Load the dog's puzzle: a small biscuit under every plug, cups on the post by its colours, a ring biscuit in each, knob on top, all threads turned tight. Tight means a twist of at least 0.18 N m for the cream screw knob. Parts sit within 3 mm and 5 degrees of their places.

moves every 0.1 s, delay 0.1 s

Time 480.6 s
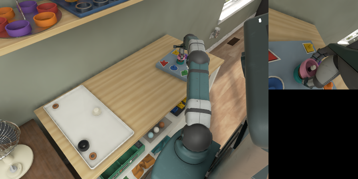C547 R584704530500600500516500599051t515513624i524579626m506579625e570628417

hold
hold
hold
R500500500t501509499i499496499m500496499
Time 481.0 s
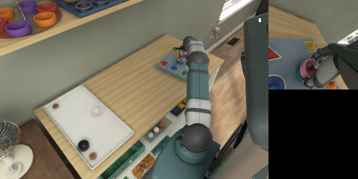C547 R584707530500600500516500599051t515513624i524579626m506579625e570629417

Rt500503500i500499500m500499500
R500501500t500499500i500501500m500501500
R499498500t500497500i500503500m500503500
R498488498t500495500i500505500m500505500
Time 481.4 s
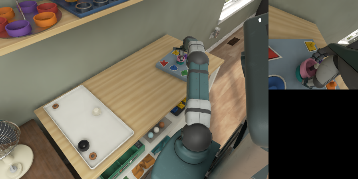C547 R584707530500600500516500599053t515512624i524580626m506580626e570629417

R495476495t500493500i500508500m500508500
R484470486500498500500t500495500i500505500m500506500
R472472477500496500500t500498500m500503500
R463482469500495500500
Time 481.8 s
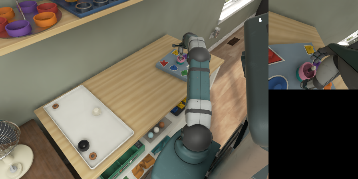C547 R580697526500600500514500599067t515506624i524587625m506588625e568622414

R459494464500494500500
R457502463499494500500i499500500
R457503463499494500500
R456503463499493500500
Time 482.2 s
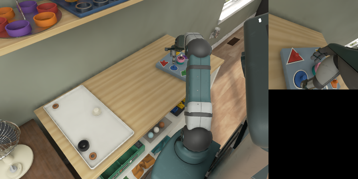C547 R562695510500600500505500600066t515506624i524587625m506588625e561605403

R456503463499492500500
R456504462499492500500
R456504462499492500500
R457503462499492500500
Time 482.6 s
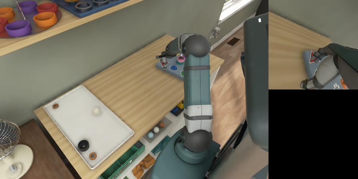C547 R544696494500600500494500600066t515506624i523587625m506588625e555595393

R457503462500492501500
R458503460500492501500
R459503459499491500500
R460503458499490500500
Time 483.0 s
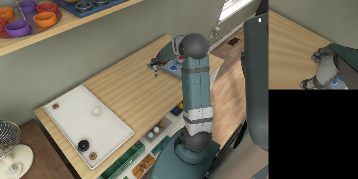C547 R527697477500600501481499598066t515506624i523587625m506588625e549589384

R460503457499490500500
R462503456499490500500
R462503455499490500500
R463503455500489500500
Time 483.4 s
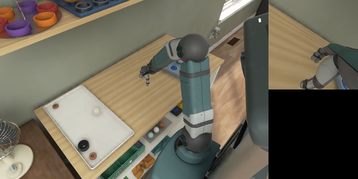C547 R511699459500600500467500594066t515506624i523587625m506588625e545584375

R464503454500489500500
R465502453499488500500
R465502453499488500500
R466503452500488501500
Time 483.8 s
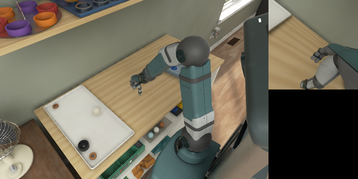C547 R497700439501600500451500587066t515506624i523587625m506588625e543581366

R466503451500487501500
R467503450499486500500
R468502450499486500500
R469502449499486500500
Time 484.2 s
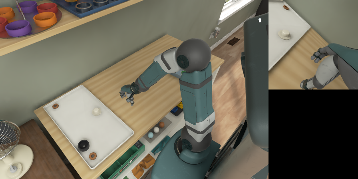C547 R484701419500600501434500576066t515506624i523587625m506588625e541579359

R469502449499485501500
R469503448500485501500
R469503448499485501500
R470503448499484500500
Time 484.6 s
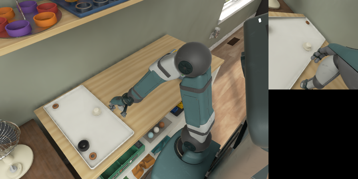C547 R472702397500600501419499559066t515506624i523587625m506588625e539578353

R470502448499484500500
R470503447499484500500
R469503447499484501500
R469505448499485501500
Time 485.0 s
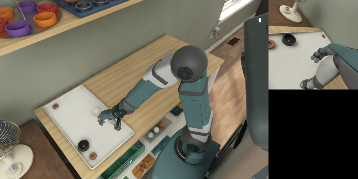C547 R461704376501600501408500539066t515506624i523587625m506588625e536578349

R470506448499485500500
R470508449499486500500
R472509453499487501500
R477510462500490501500
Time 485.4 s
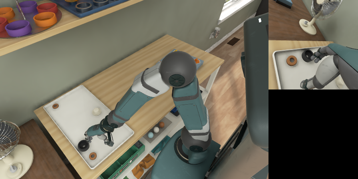C547 R449707356501600500402501518066t515506624i523587625m506588625e528581345

R483509473499493501500
R490506485
hold
hold
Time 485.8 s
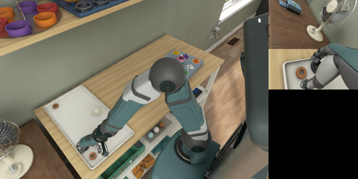C547 R443710347500600500401500510066t515506624i523587625m506588625e521583342

R500500499500500500500
R500501499t500505500i500495500m500495500
R500508500
R500516500t500505500m500495500
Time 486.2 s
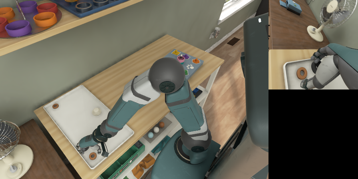C547 R443710346500600500401500510062t515508624i523585625m506585626e520584342

R500521500t500505500i500495500m500495500
R500521500t500504500i500495500m500495500
R500517500t500504500i500495500m500495500
R500511500t500504500i500495500m500495500
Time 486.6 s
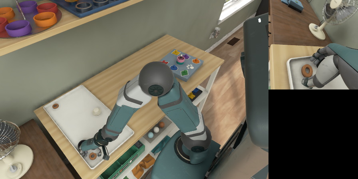C547 R443719346500600500401500510051t515514624i523579625m506579626e513587343

R500505500t500504500i500495500m500495500
Rt500504500i500495500m500495500
R500500500t500504500i500495500m500495500
Rt500504500i500495500m500495500
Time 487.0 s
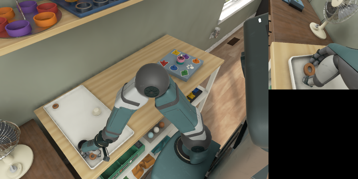C547 R443721346500600500401500510040t515518624i523573625m506573626e511589343

Rt500504500i500495500m500494500
Rt500504500i500495500m500495500
Rt500499500i500495500m500497500
Rt500504499i500499499m500499499
